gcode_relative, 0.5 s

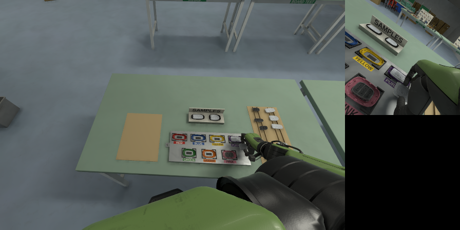R 272 -441 26, 1 3 -100, 96 -27 0, 17, tips 17 25 107, 17 69 108, 7 45 65, -10 42 58. Base. Camera 117 -21 749, 52 -16 -84, -29 -96 0

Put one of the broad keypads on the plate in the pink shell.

G91 G1 X-7.4 Y72.0 Z-4.6 A1.1 B0.0 C-2.4 S1.3
